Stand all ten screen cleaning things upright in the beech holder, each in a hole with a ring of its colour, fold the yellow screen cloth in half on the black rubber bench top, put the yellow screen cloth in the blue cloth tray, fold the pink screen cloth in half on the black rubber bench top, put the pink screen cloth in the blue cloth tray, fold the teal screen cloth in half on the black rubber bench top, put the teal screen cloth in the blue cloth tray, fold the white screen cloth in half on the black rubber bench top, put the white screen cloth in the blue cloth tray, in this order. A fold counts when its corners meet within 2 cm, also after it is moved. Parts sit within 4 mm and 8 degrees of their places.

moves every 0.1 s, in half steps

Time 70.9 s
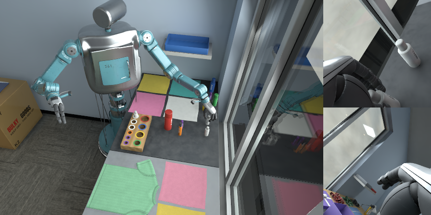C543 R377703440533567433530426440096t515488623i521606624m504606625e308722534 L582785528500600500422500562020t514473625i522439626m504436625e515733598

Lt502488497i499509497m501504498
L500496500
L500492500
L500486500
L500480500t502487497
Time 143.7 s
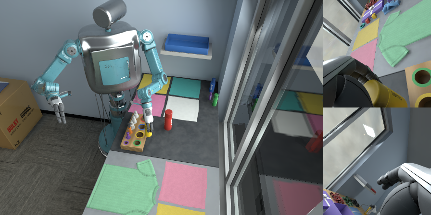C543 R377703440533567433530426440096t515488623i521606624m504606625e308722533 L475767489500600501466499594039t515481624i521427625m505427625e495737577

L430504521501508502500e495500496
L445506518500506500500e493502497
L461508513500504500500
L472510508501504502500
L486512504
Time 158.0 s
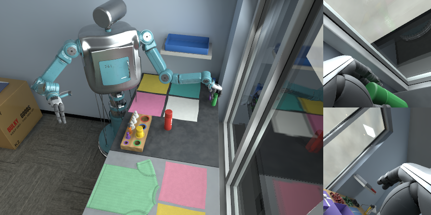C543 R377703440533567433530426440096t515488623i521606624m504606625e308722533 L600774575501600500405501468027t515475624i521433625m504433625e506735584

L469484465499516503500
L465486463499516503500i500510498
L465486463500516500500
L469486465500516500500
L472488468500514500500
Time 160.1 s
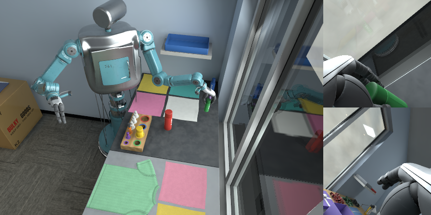C543 R377703440533567433530426440096t515488623i521606624m504606625e308722533 L582768552500600500400500500026t515475624i521433625m504433625e495740584

L460496437500522500500e508506523
L456496431500526500500e517504527
L453494426500528500500e515500516
L452494424500528500500e515496505
L451494422498528501500e511492495
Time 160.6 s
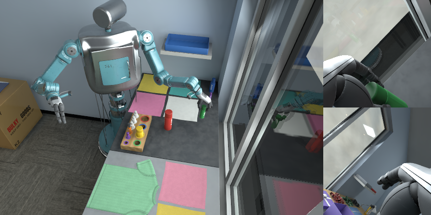C543 R377703440533567433530426440096t515488623i521606624m504606625e308722533 L570767531501600501403501526026t515475624i521433625m504433625e498741588

L449494423498528501500e504492483
L447494424498526501500e497492476
L444494427500524500500e504492481
L442494428500522500500e504490481
L441494433500520500500e496490474
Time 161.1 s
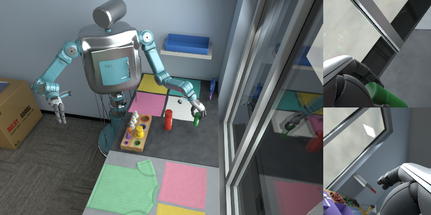C543 R377703440533567433530426440096t515488623i521606624m504606625e308722533 L556765512501600501411500546026t515475624i521433625m504433625e499738584

L440494431498518501500e501488476
L437494431498518501500e500486474
L440494431498518501500e503482472
L438494433498520501500e501480468
L439494434500520500500e504478469
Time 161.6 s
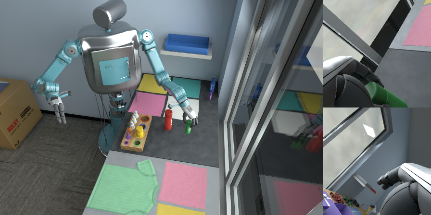C543 R377703440533567433530426440096t515488623i521606624m504606625e308722533 L541764493501600500421500561026t515475624i521433625m504433625e499734576

L434496437500518500500e501480468
L433496443500516500500e501480471
L427496452498514501500e505482478
L420498460498514501500e503484482
L416500468500512500500e499486484
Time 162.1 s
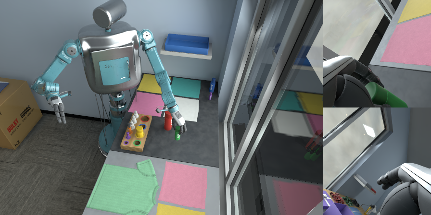C543 R377703440533567433530426440096t515488623i521606624m504606625e308722533 L522763480501600500430500571026t515475624i521433625m504433625e500729569

L412498470501512502500e496486479
L414500472499512503500e489488479
L414500472498510501500e476492477
L413498475500510500500
L412498480500510500500
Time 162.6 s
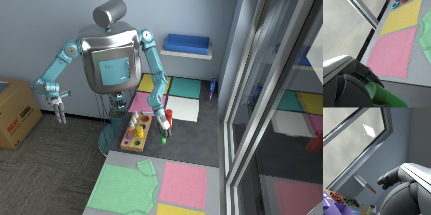C543 R377703441533567433530426440096t515488623i521606624m504606625e308722533 L502763472501600500436500577026t515475624i521433625m504433625e496726563

L411500490498508501500
L412500499
L411500509
L411500516498502501500
L416500517
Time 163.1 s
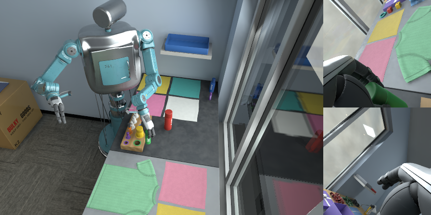C543 R377703440533567433530426440096t515488623i521606624m504606625e308722533 L476763472500600499439501580026t515475624i521433625m504433625e484729561

L426502518e476504499
L436502515e489496493
L446504513e495494492
L460506508e498494494
L474508504e500496496
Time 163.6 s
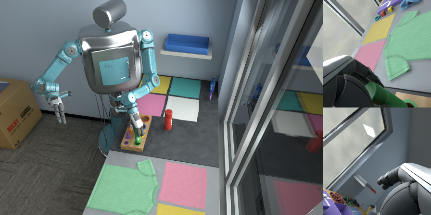C543 R377703440533567433530426440096t515488623i521606624m504606625e308722533 L462765475500600498440501580026t515475624i521433625m504433625e481729560

L488512503e503496498
L497512502e506496498
Le507498500
hold
hold
Lt500486497i499511497m501506498
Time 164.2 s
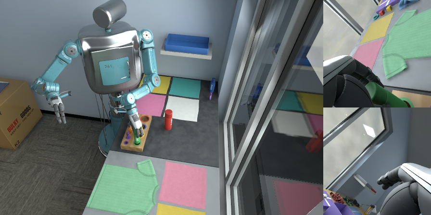C543 R377703440533567433530426440096t515488623i521606624m504606625e308722533 L461766476500600499440501580026t515475624i521433625m504433625e481728560

hold
L499500498
L499504498498500501500
L499506498
L500508500
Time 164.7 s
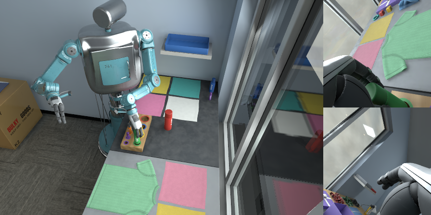C543 R377703440533567433530426440096t515488623i521606624m504606625e308722533 L460767475499600498440501580027t514476624i521433625m504434625e481729560

L500508500
L499508498
L499510498
L500510500
L499512503t502484496m500505498
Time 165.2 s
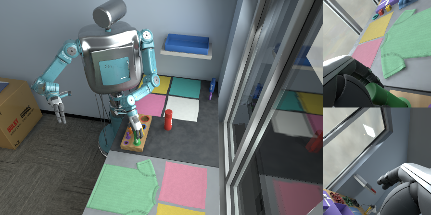C543 R377703440533567433530426440096t515488623i521606624m504606625e308722533 L460769475499600498440501580027t514476624i521433625m504434625e481729560

L500512500
L500512500
L500510500
L498510501
L500510500
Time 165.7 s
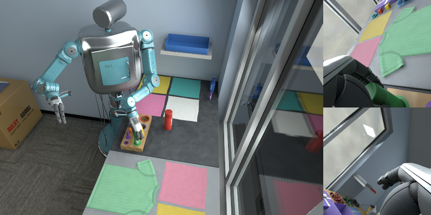C543 R377703440533567433530426440096t515488623i521606624m504606625e308722533 L460773475499600498440501580027t515475624i521433625m504434625e480730561

L500510500
L500510500
L500510500
L500510500
L500512500
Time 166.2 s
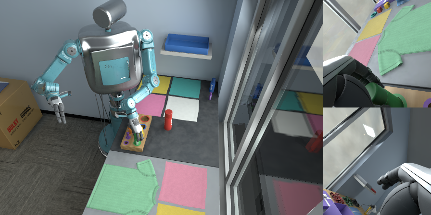C543 R377703440533567433530426440096t515488623i521606624m504606625e308722533 L460776475499600498440501580027t515475624i521433625m504434625e480730561

L500512500
L500500500
hold
hold
hold
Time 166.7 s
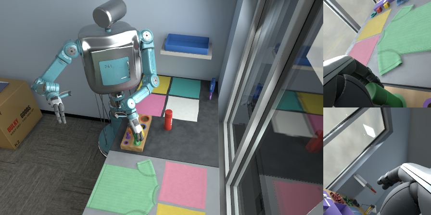C543 R377703440533567433530426440096t515488623i521606624m504606625e308722533 L460776475499600498440501580026t515475624i521433625m504434625e480730561

hold
L500500500
Lt501488498i500508498m501503499
Lt500496499i500503499m500501499
Lt500501500i500499500m500499500
Lt500501500m500499500
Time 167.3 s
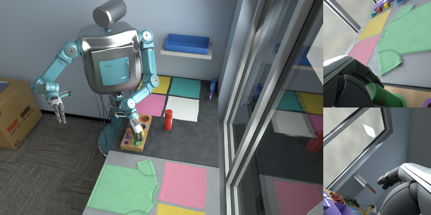C543 R377703440533567433530426440096t515488623i521606624m504606625e308722533 L460776475499600498440501580029t514477624i521432625m504433625e480730561

Lt500502500i500498500m500498500
Lt500502500i500498500m500497500
Lt500505500i500493500m500493500
Lt501505500m500493500
Lt501503500
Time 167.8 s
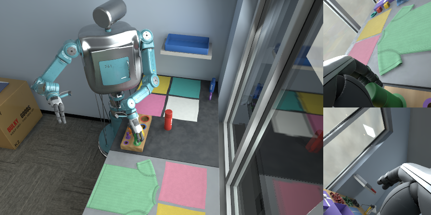C543 R377703440533567433530426440096t515488623i521606624m504606625e308722533 L460776475499600498440501580041t515482624i521426625m504426625e480730561

hold
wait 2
L500496500
L500490500
L500480500
L500470500
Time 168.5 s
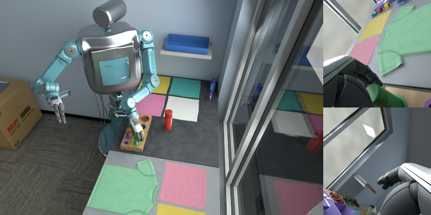C543 R377703440533567433530426440096t515488623i521606624m504606625e308722533 L460774475499600498439501580042t515482624i521425625m504424625e480730561

L503458501
L509454499
L522454498502498499500
L540460496502496499500
L562470496502494499500
